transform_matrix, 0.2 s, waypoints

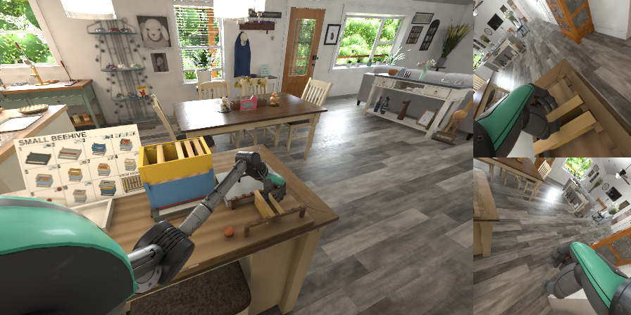R 366 -405 1350, 0 0 -100, 100 -1 0, 34, tips 15 22 124, 21 72 125, 4 72 125, -13 72 122, -27 74 109. L 592 200 989, 0 0 -100, -79 61 0, 23, tips 15 -28 124, 24 -66 125, 6 -66 125, -10 -40 66, -21 -39 59. Base. Head 31 32. Camera 79 46 1502, 72 44 -53, 52 -85 0
right matrix: 0.006 1.000 -0.001 0.366 1.000 -0.006 0.003 -0.405 0.003 -0.001 -1.000 1.350; gripper: 0.034; thumb: 0.015 0.022 0.124; index: 0.021 0.072 0.125; middle: 0.004 0.072 0.125; ring: -0.013 0.072 0.122; little: -0.027 0.074 0.109
left matrix: -0.609 -0.793 -0.003 0.592 -0.793 0.609 0.002 0.200 0.001 0.004 -1.000 0.989; gripper: 0.023; thumb: 0.015 -0.028 0.124; index: 0.024 -0.066 0.125; middle: 0.006 -0.066 0.125; ring: -0.010 -0.040 0.066; little: -0.021 -0.039 0.059
base: 0.000 0.000 0.000
head: 0.547 0.558

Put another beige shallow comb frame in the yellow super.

right middle: 0.004 0.071 0.125; ring: -0.013 0.071 0.122
left matrix: -0.598 -0.802 -0.004 0.591 -0.802 0.598 0.001 0.200 0.002 0.004 -1.000 0.987; gripper: 0.016; thumb: 0.015 -0.033 0.123; index: 0.023 -0.060 0.125; middle: 0.006 -0.062 0.125; ring: -0.010 -0.040 0.065; little: -0.022 -0.039 0.058
head: 0.544 0.558
